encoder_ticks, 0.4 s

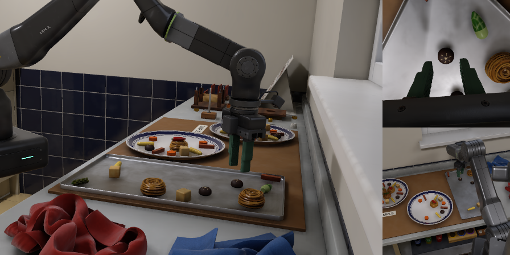R joints -30 63 49 1 68 -36, 681 282 67, -1 1 -100, 91 -41 -1, 37. Torso joints 476. Base. Camera 1138 -518 356, -59 78 -22, 79 61 6
1709,2768,2602,2054,2821,1636,37,476,0,0,2048

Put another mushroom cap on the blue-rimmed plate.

1707,2779,2610,2048,2801,1641,37,476,0,0,2048
